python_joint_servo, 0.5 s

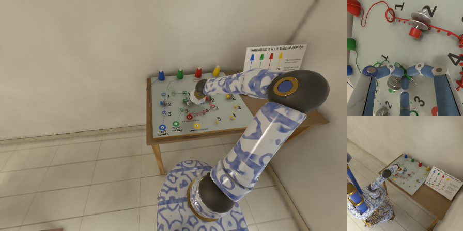R joints 57 33 62 118 -76 30 -113, 580 -62 810, 53 -8 -84, -83 14 -54, 9, tips 0 -12 131, 12 6 132, -12 6 132. Torso joints 367. Base. Head -6 51. Camera 15 142 1386, 62 -7 -78, -11 -99 0
arm.servo_j([0.990, 0.573, 1.088, 2.068, -1.333, 0.522, -1.980])
arm.gripper.move(0.009)
arm.move_thumb(0.000, -0.012, 0.131)
arm.move_index(0.012, 0.006, 0.132)
arm.move_middle(-0.012, 0.006, 0.132)
torso.move(0.367)
base.move(0.000, 0.000, 0.000)
head.move(-0.113, 0.897)

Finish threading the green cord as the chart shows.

arm.servo_j([1.049, 0.557, 1.168, 2.049, -1.217, 0.563, -2.101])
arm.gripper.move(0.007)
arm.move_index(0.011, 0.006, 0.131)
arm.move_middle(-0.010, 0.006, 0.131)
head.move(-0.111, 0.897)
